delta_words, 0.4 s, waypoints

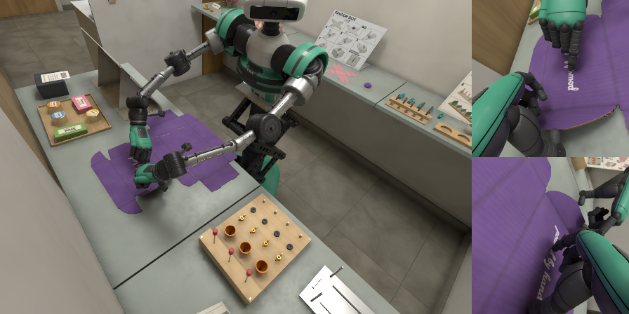R -307 739 636, -35 90 -27, 60 0 -80, 62, tips 15 -6 124, 15 99 125, 6 43 74, -10 40 66, -22 39 59. L -221 717 503, -6 100 2, 92 7 -38, 30, tips 16 -16 107, 16 -78 108, 6 -43 74, -10 -40 66, -21 -39 59. Base. Camera 1574, 8 73 68, 99 -11 0

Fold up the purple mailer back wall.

R down 11 away 1 tipaway 1 tipright 1 close 15t508512502i503494501m500500501r500500501l500500500 L right 10 down 7 near 12 tipaway 0 close 3t503497499i500500499m500500500l500500500 B500500499
